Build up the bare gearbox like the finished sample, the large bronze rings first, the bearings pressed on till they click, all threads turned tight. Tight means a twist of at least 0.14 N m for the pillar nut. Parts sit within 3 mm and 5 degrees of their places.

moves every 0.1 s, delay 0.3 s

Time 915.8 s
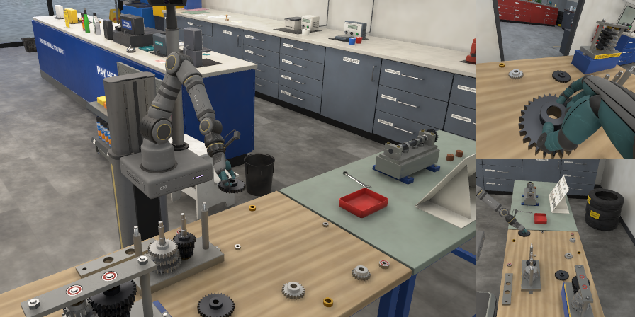C524 R493676593551585486472500404019t513517592i514559592m505538553e444598684

R457477471500508500500
R464489461500508500500
R471500455500508501500
R478508456500507500500e492497456
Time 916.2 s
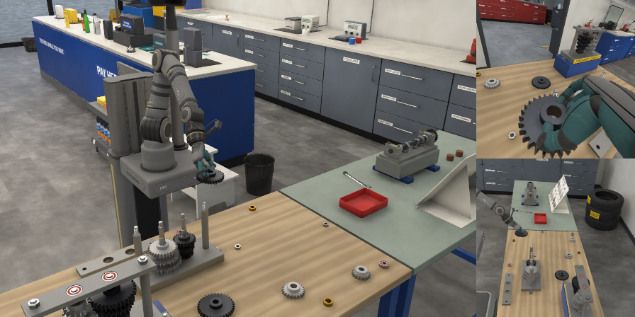C524 R476664586550585481464500407019t514517591i514559592m505538553e431594685

R484509463500506500500e479498455
R488507469500504500500e461501452
R490504469499504500500e455506451
R488505463498505499500e458513450
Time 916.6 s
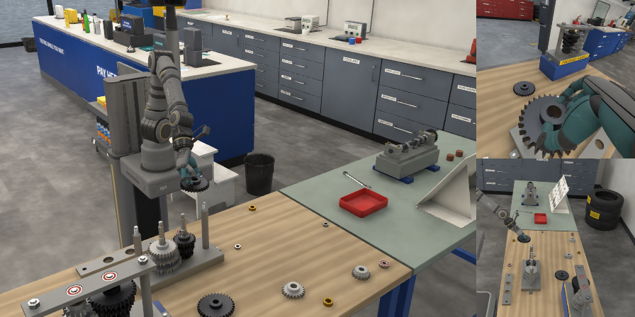C524 R466665571547585478456501410019t514517591i514559592m505538553e429593674

R487509460498506499500
R488511465499505500500
R491507475
R495503487499502500500
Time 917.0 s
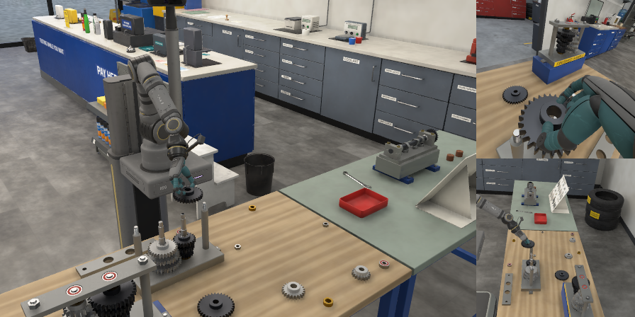C524 R461668559546585475451501413019t514517591i514559592m505538553e414594656

hold
R500498499
hold
hold
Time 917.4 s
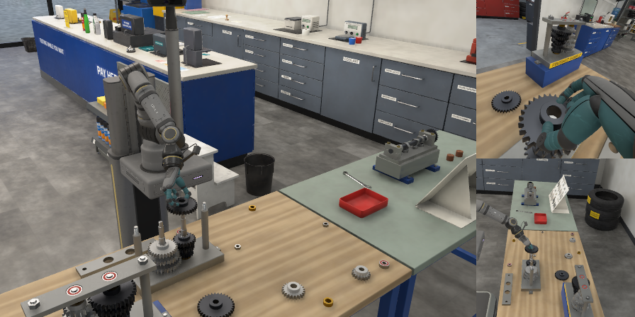C524 R458672550545585473447500415019t514517591i514559592m505538553e409599645

hold
hold
R501498501
hold
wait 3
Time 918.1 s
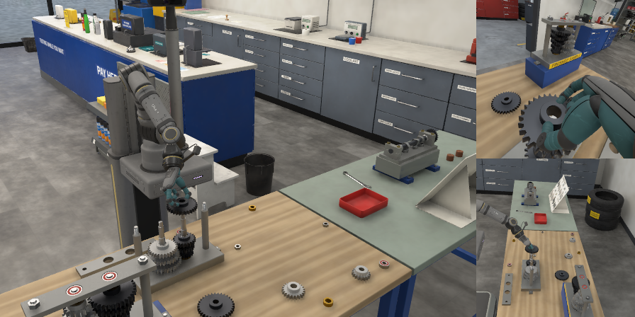C524 R458672550545585472447500415019t514517591i514559592m505538553e409599645

R499500500
R499503500
R500507501
R500512501
R500518501
R499523500
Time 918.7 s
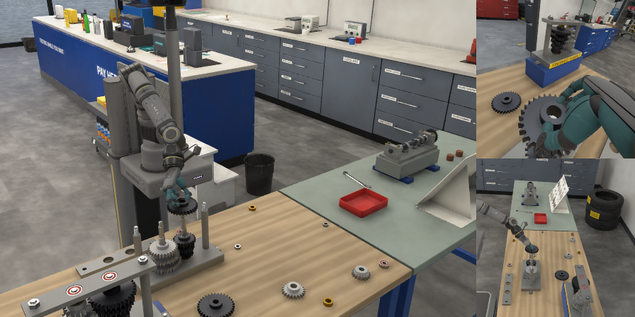C524 R459672550545585472447500415019t514517591i514559592m505538553e409599645

R499525500
R499526500
R500524501e490513482
R500521501e487515482
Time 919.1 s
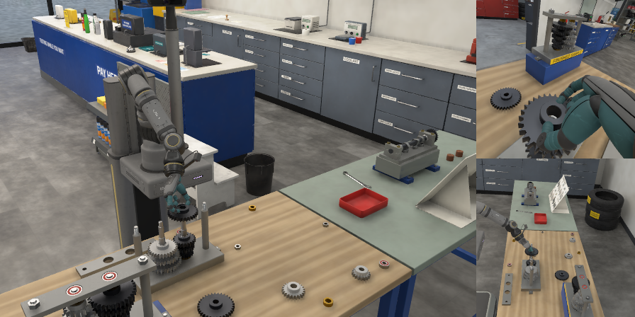C524 R459679550545585472447500415019t514517591i514559592m505538553e409601641

R499516501e487514485
R499513501e490512489
R499511500
R500511501
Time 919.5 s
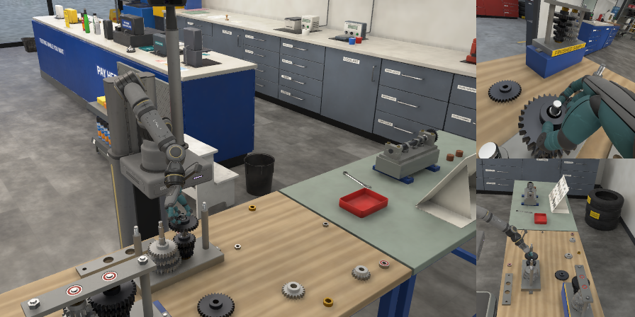C524 R459688550545585472447500415019t514517591i514559592m505538553e406606635

R500510501
R500508501e495509493
R500506501e493509493
R500503501e492508495
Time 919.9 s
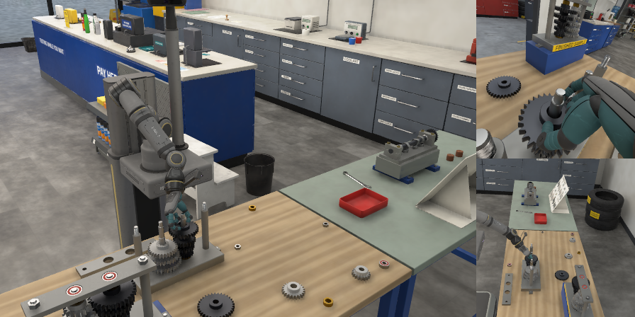C524 R458693550545585472447500415019t514517591i514559592m505538553e403610631

R500501501
hold
hold
R500501501t501514494i502486494
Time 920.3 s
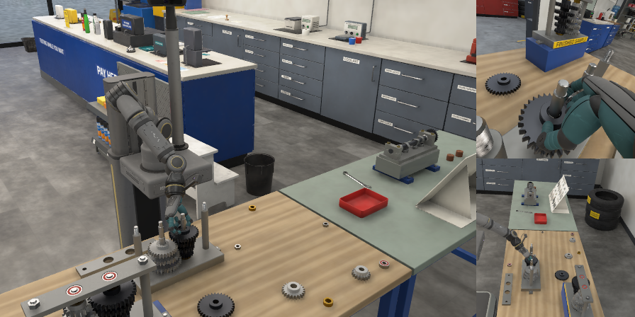C524 R458696550545585472447500415019t514517591i514560592m505538553e400613629

Rt500505498i500495498
Rt500499500i500501500
Rt500498500i500501500
Rt499497500i500502500
Rt499497500i500502500
Rt499495500i499506500m500499501
Rt498494500i499509499m500499504
Rt499496500i499506500m500500505
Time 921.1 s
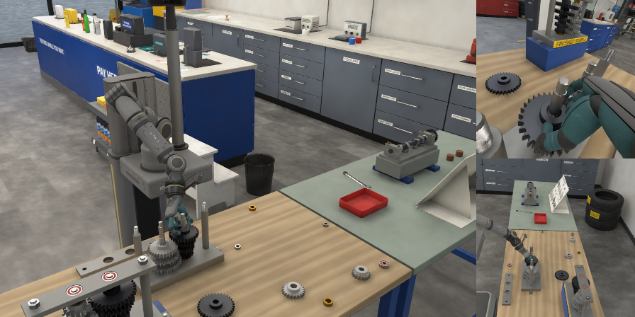C524 R458696550545585472447500415022t514515591i514562592m505538553e400614628

Rm500500505
R500499500m500500505
R499497501m500499505
R497493502t500503500i500495499m500499503
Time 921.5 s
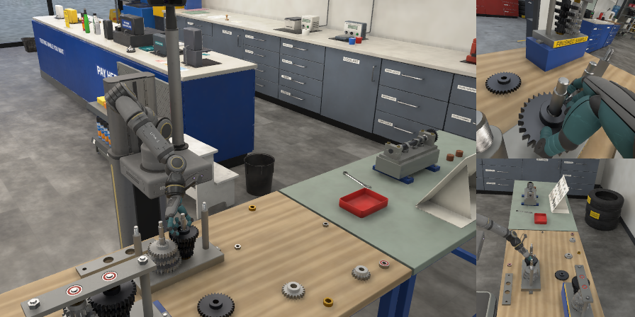C524 R458696550545585472447500415031t513510591i513570592m505537556e400613628

R495484503t500508500i501491498m500500499
R494473505t501511499i502489497m500500497
R498463504t500499499i500501500m500500501
R506456502t500497499i499504501e510478525
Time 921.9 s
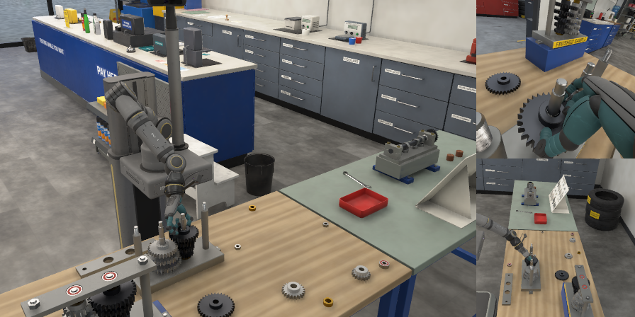C524 R458696551545585472447500415030t513510591i513569592m505537561e400613629

R519456497t500495500
R532460494
R544471490501499500500
R550481487
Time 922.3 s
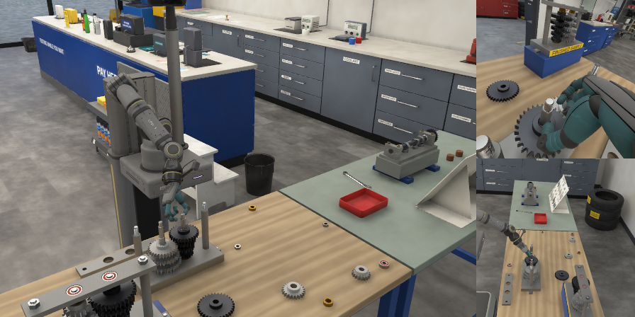C524 R457684552545585472447500415023t513514591i514564591m505537561e401606637

R555493486
R555502486
R549514488
R541526490
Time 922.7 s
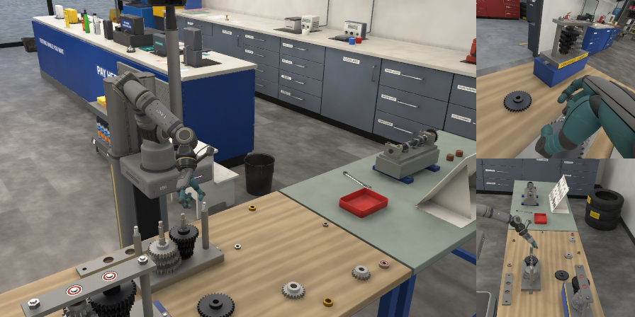C524 R471672549545585473447501415026t513512591i513566591m505537562e406606634

R530539493
R522550494
R517557496e513536477
R515559496e508544476
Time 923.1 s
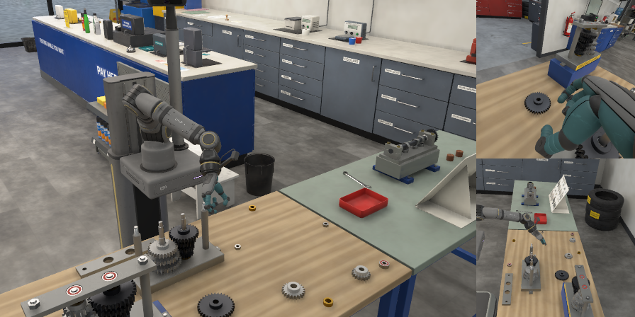C524 R489676545545585473448501415026t513512591i513566591m505537562e417615623

R513556497e508543480
R510549497
R508537498
R505525499
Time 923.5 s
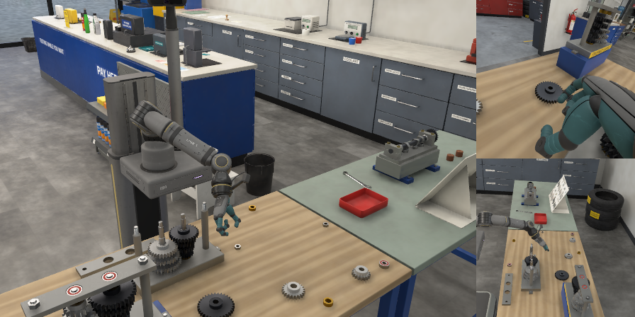C524 R497695543545585473448501415026t513512591i513566591m505537562e423628615

R503513500
hold
hold
hold
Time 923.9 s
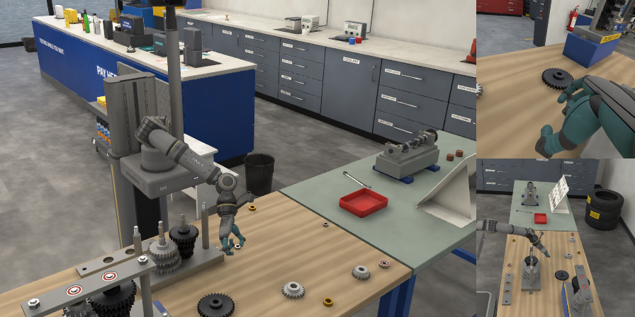C524 R500710542545585473447501415026t513512591i513566591m505537562e427638611

B501500500
B508503500
B521508500
B535514500
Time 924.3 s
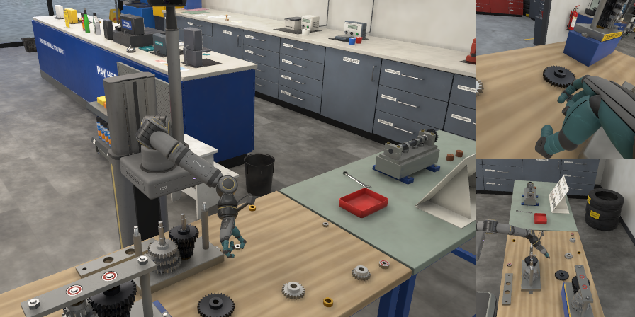C524 R500711543545585473447501415026t513512591i513566591m505537562e427639611

B546519500
B552521500
B553521500
B550520500
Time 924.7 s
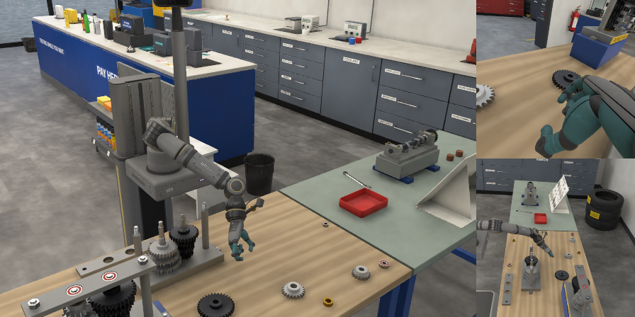C524 R509711537545585473448501415026t513512591i513566591m505537562e435639606

B541517500
B529512500
B514506500
hold
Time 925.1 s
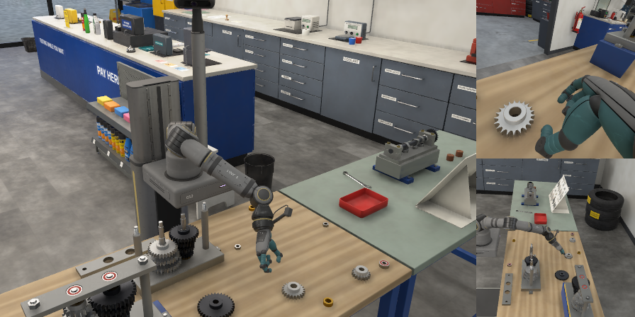C524 R529711524545585473447501415026t513512591i513566591m505537562e454639594

hold
hold
hold
hold
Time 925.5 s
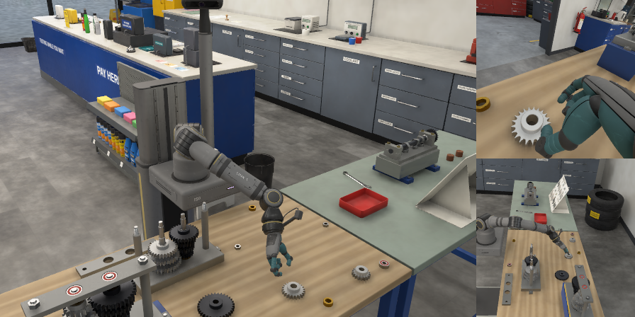C524 R534711521545585473447501415026t513512591i513566591m505537562e461639589

hold
R502503499500501500500
R504508498500503500500
R508514496499505500500
R511519494499506500500
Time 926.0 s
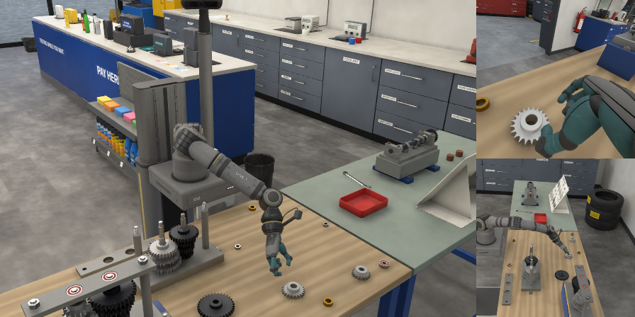C524 R534711521545585473447501415026t513512591i513566591m505537562e461639589

R512521493499506500500
R511521493
R509518494500502500500
R507515494
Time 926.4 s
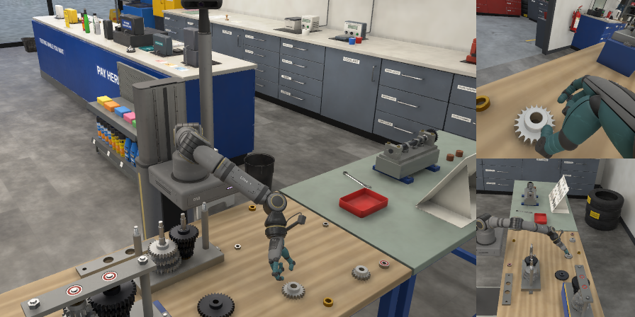C524 R537716520544585470443500418026t513512591i513566591m505537562e466644589

R505511496
R504507497
hold
Rm500500502
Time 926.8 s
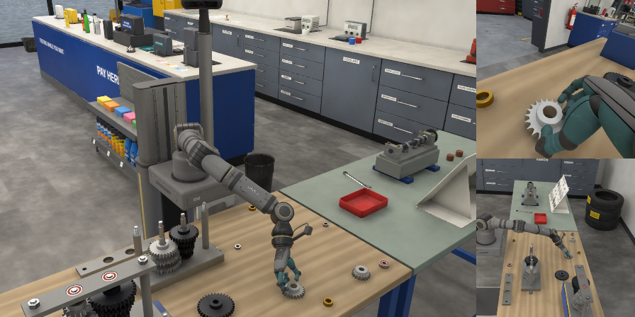C524 R540723518542585469440500420026t513512591i513566591m505537562e472651589

hold
Rt500503500i500497500
Rt500505500i500495501
hold
Ri500495500
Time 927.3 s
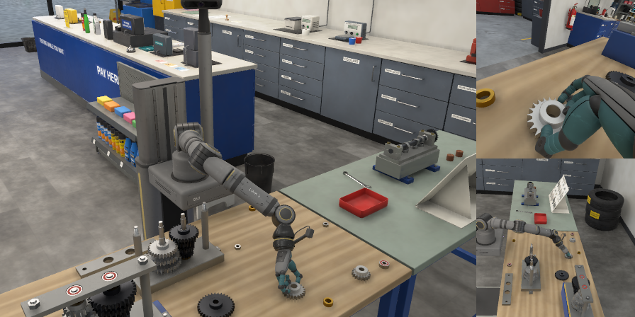C524 R541724517542585468440500420026t513512591i513566591m505536561e473653589

Rt500499500
Rt500501499i501496498m500500501
Rt500506498i501492496m500500499
Rt501510497i502489495m500500498
Ri502490496m500500498
R501500501t501511497i502488496m500500498
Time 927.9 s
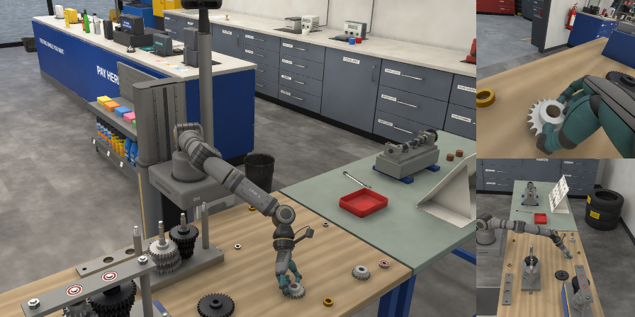C524 R541724517542585468440500420020t513516590i514561592m506536560e473653589

R501497500m500500497
R501493500
R501489500t500507498i501491498m500500497
R500487500t501509498i502490497
R499489500t501510497i502489496m500500498
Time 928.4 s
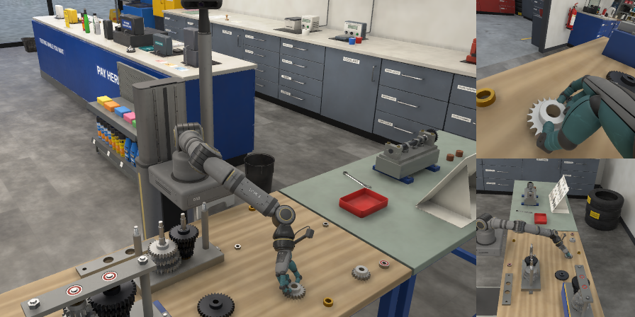C524 R541724517542585469440500420019t514517590i514560591m506537557e473652589

R498492500t501511496i502488495m500501498
hold
hold
hold
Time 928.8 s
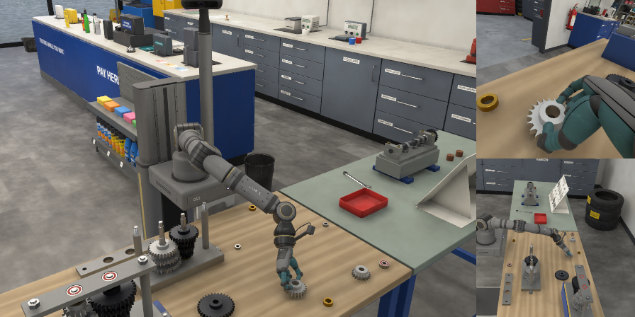C524 R542721517542585469440500420019t513517591i514560592m506537554e473651589

R496494503
R491489505
R483479510
R475471514
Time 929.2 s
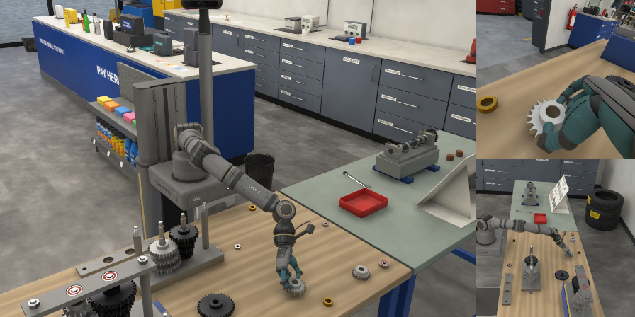C524 R541720517542585469440500420019t513517591i514560592m506538553e472650589

R468462519500499500500
R463457522e461453511
R461454523
R461454523
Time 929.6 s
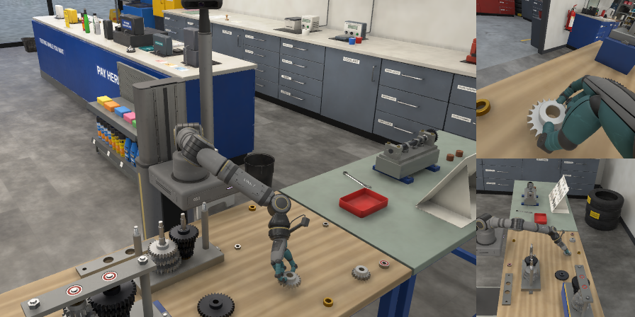C524 R536714520543585468440500420019t513517591i514560592m506538553e466643589

R461454523500499500500
R461454523
R461454523
R461454523501499501500
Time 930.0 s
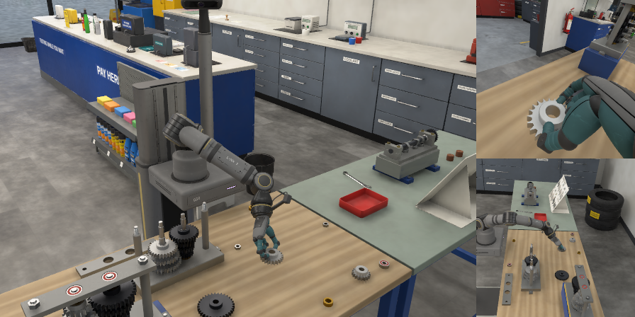C524 R523698527543585468441500419019t513517591i514560592m506538553e451627594

R462455523
R462455523
R462455523501499500500
R461456522
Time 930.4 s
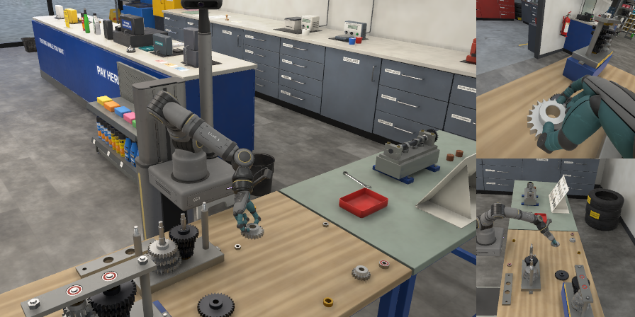C524 R509682536544584469442500419019t513517591i514560592m506538553e439612607

R460461519500498500500e461500541
R458468515e457511532
R454481507e458518526
R450494500500499500500e463520523
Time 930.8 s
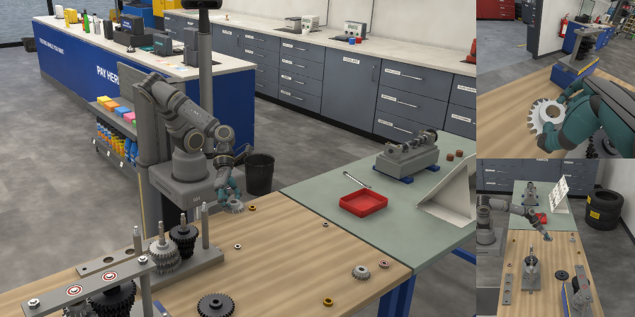C524 R495666544544585470443500418019t513517591i514560592m506538553e428603626

R446508493501498500500e467521520
R444516489e471522518
R442520486500498500500e474522516
R443521486e477522515
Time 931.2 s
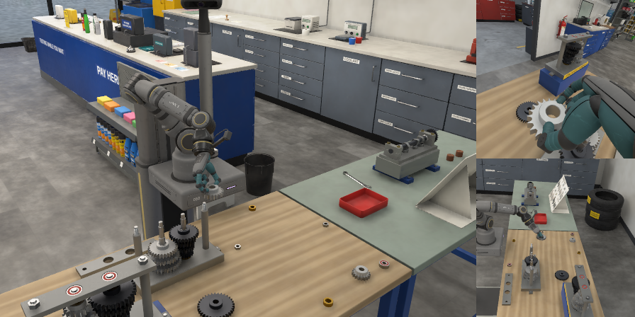C524 R479658548544585470444500417019t513517591i514560592m506538553e413608637

R447519488e481520513
R454517489500499501500
R465513492
R476508494t502511496
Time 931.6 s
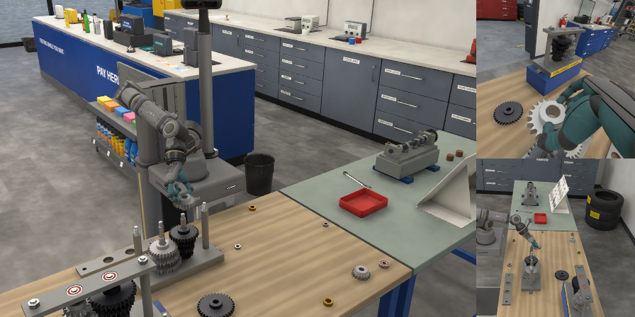C524 R458665543545585471446500416019t513517591i514560592m506538553e403616643

R488504497500500500500
hold
hold
hold
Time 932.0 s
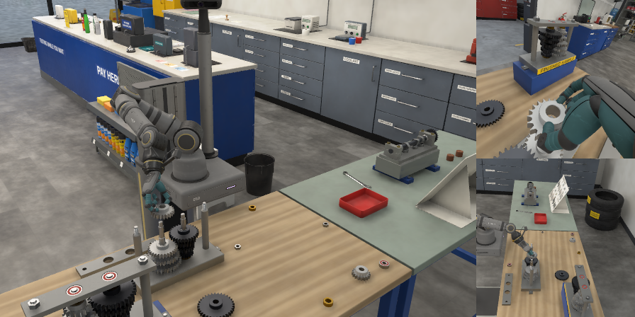C524 R444671540545585472447500415019t513517591i514560592m506538553e399621645

hold
hold
hold
R501499499
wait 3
R500501499
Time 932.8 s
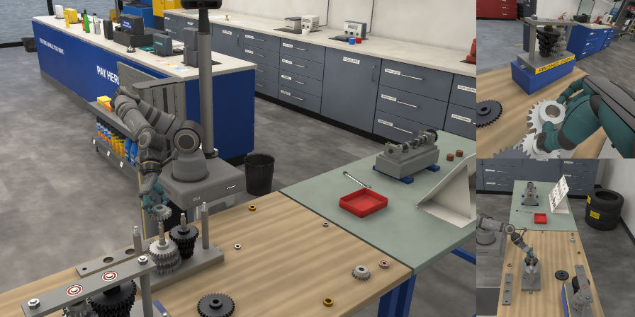C524 R443671540545585472447500415019t514517591i514560592m506538553e399621646

R500504499
R501508499
R501513499500499500500
R501518499
R500523499e496508494
